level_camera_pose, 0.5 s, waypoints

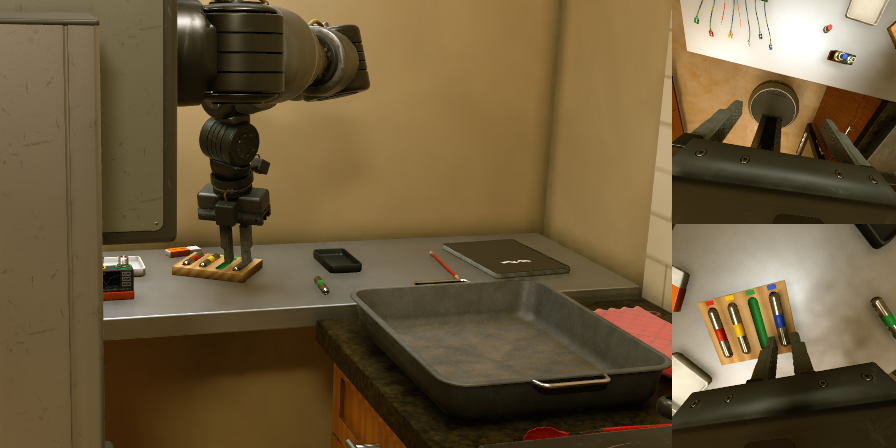R -148 498 1813, 6 97 21, 96 0 -27, 20. L -461 225 1530, 0 100 0, 95 0 30, 110. Camera 537, 1 23 97, 100 -4 0
R463625703506597521596500473020 L385556633500600500595500530110

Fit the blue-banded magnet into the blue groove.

R462606700506597521596500473074
